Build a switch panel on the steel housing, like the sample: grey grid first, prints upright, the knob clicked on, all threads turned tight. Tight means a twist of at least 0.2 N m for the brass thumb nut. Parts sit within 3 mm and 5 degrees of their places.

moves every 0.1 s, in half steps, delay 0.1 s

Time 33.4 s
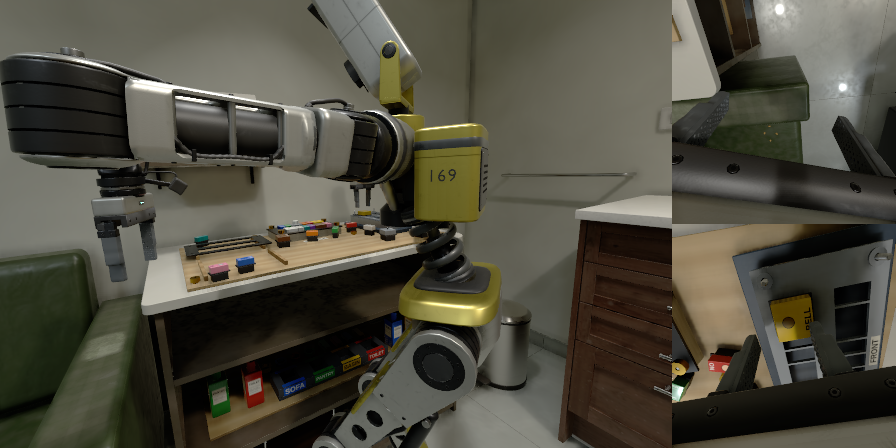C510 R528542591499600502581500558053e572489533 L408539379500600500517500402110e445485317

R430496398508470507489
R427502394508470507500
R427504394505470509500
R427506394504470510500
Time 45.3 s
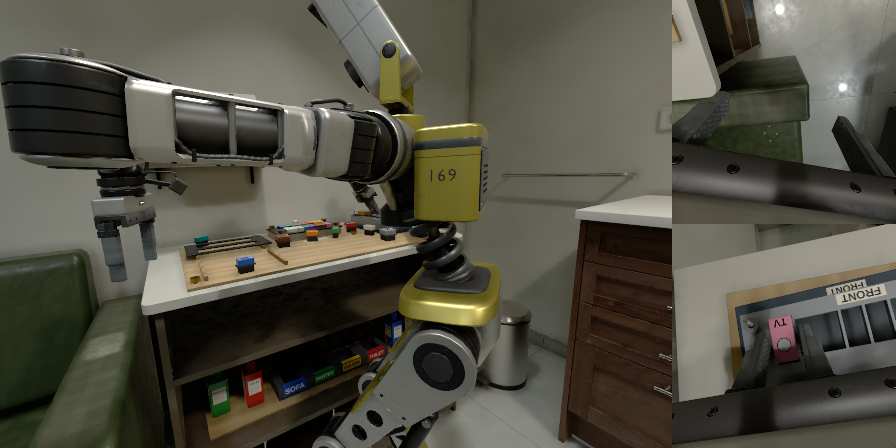C510 R545550609548582531554500416032e561496534 L408539379500600500517500402110e445485317

R498460499499496502500
R493452495497482503500
R485458489494454504500
R477472482493430506523
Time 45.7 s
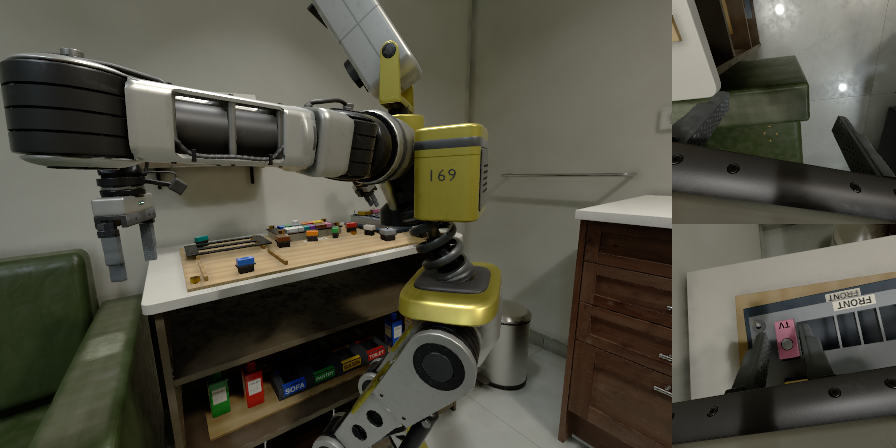C510 R544542608546583533559500419032e565493534 L408539379500600500517500402110e445485317

R474488479493420508500
R471498475491418507500
R469502474488418504500
R470502473488420502500
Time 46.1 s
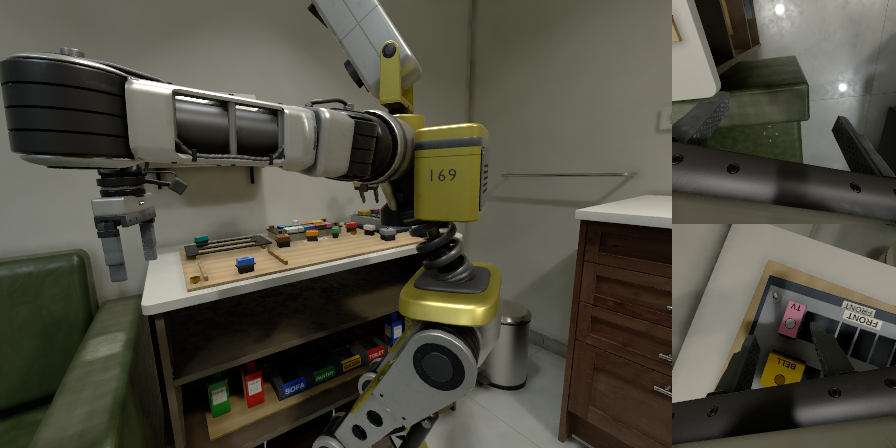C510 R539538604518586547593500463055e583491530 L408539379500600500517500402110e445485317

R471500471488420502500
R474500470487418499500
R474502468488418497500
R476502469489418495500
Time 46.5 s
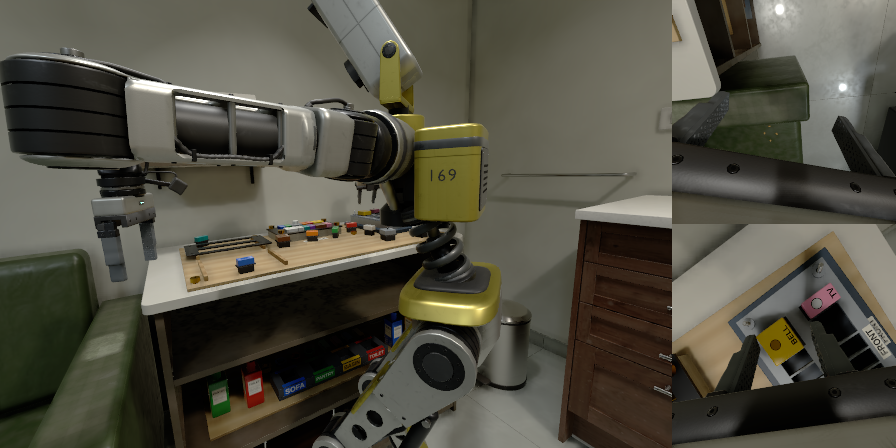C510 R533538597490591541597500523055e592490527 L408539379500600500517500402110e445485317

R477500467490418494500
R480500466492418493500
R478502465493418491500
R480502466493418491500
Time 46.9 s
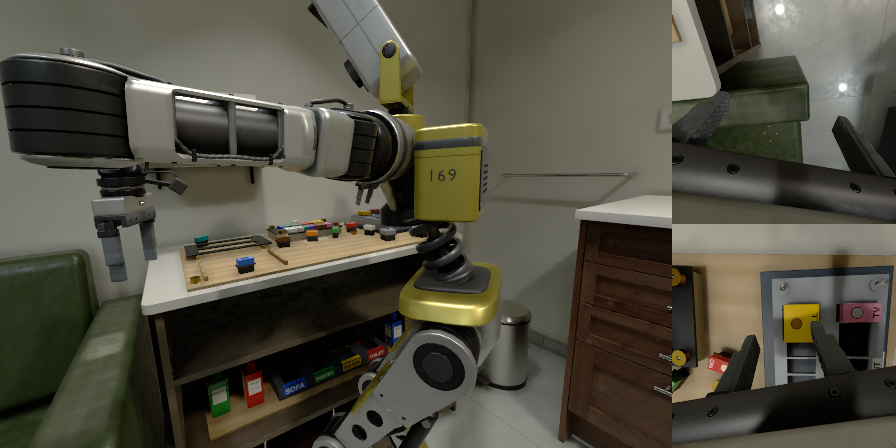C510 R528539590474594523567500574055e592490526 L408539379500600500517500402110e445485317

R481502466496418490500
R485502468498418488500
R485504468500418489500
R483508467500418489500e469498511
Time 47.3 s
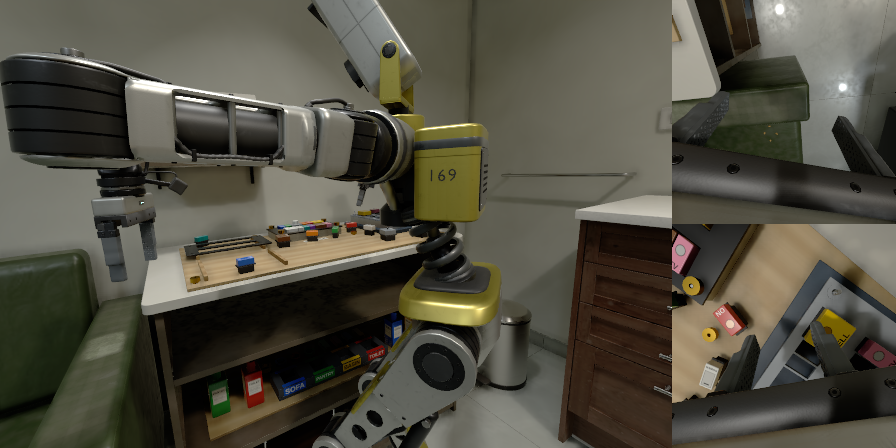C510 R524539583474596503512500599055e587490529 L408539379500600500517500402110e445485317

R484508470503418488500e469496511 Le502494501
R486508471505418489500e474500511
R487508473506418490500e477504508
R487508473508418490500e480502507
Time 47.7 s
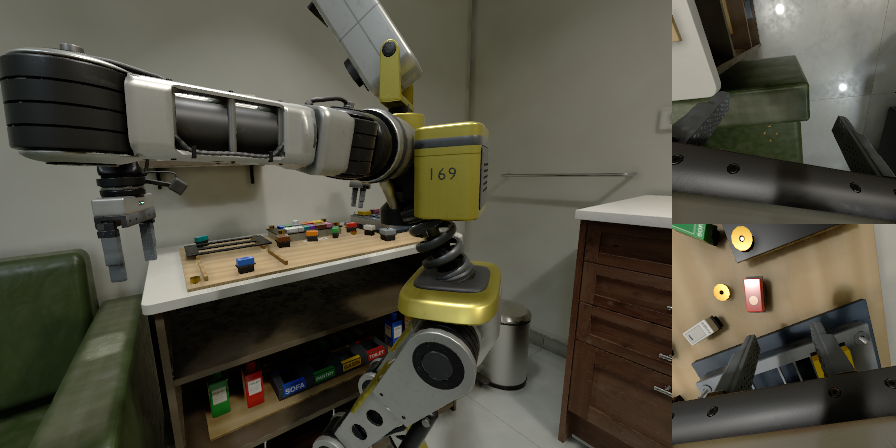C510 R520541576484598491452500588055e581490531 L408539379500600500517500402110e445485316

R485508472507418492500e485500505
R485508472509420493500e488500504
R485508474510420496500e492500503
R484510476510420497500e496500500
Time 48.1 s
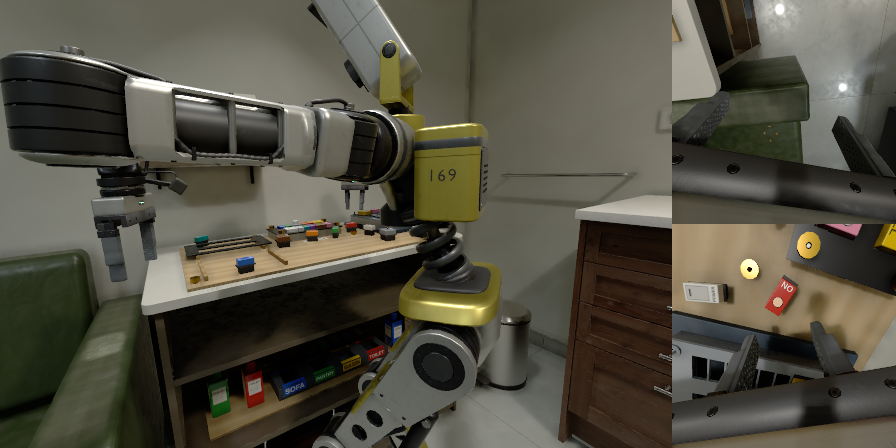C510 R518542571494599491414500551055e578491532 L408539379500600500517500402110e445485317

R483516478510422497500
R487524479509430499500
R489532485506450500500
R495530491504472502500
